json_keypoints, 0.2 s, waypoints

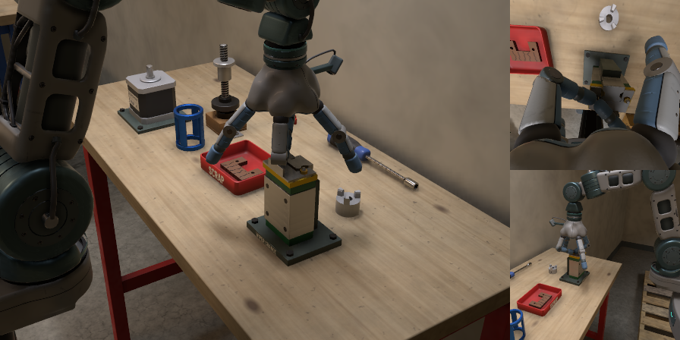R 599 52 941, 0 0 -100, -62 -78 0, 2, tips 0 -10 128, 107 0 151, 0 11 128, -108 0 151. Camera 147 -634 1396, 44 75 -50, 86 -51 -1
{"arm": {"points": [599.2, 51.6, 1060.6, 605.9, 60.2, 940.6, 592.3, 43.1, 940.6], "thumb": [0.0, -10.1, 127.5], "index": [106.8, 0.0, 150.5], "middle": [0.0, 10.7, 127.5], "ring": [-107.6, 0.0, 150.7]}}

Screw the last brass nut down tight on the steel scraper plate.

{"arm": {"points": [598.9, 50.8, 1060.5, 604.9, 61.2, 940.5, 592.9, 40.4, 940.5], "thumb": [0.0, -12.7, 127.5], "index": [110.5, 0.0, 148.4], "middle": [0.0, 13.2, 127.5], "ring": [-111.6, 0.0, 147.8]}}
